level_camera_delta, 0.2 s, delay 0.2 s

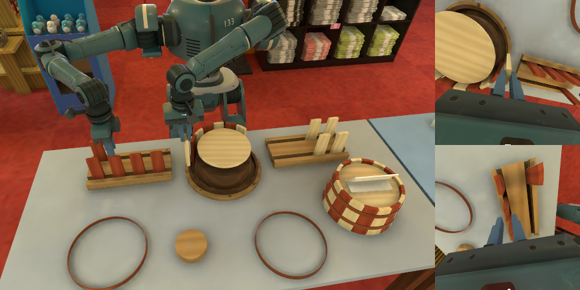R -319 675 664, 0 100 0, -16 0 99, 19. L -91 650 695, 0 100 0, -98 0 -19, 10. Base. Camera 830, 1 70 71, 100 -1 0

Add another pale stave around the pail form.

R500500500 L501519500500500500490 B500500500
